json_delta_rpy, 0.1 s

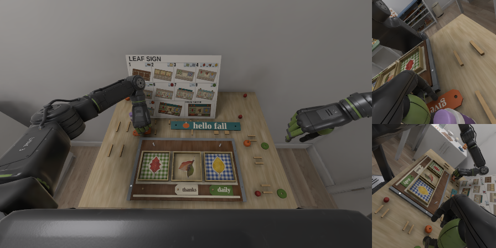R 309 -361 997, -1 0 -100, 1 100 0, 18, tips 15 23 124, 16 70 126, 6 43 74, -10 40 66, -21 39 59. L 450 210 821, -3 0 -100, 99 15 -3, 10, tips 15 -28 124, 16 -63 125, 6 -43 65, -10 -41 58, -21 -40 53. Base. Head 0 56. Camera 94 -2 1406, 56 0 -83, 0 -100 0

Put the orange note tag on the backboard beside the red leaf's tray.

{"left": {"position": {"x": -1.6, "y": -1.0, "z": 14.3}, "grip": 0.00}}
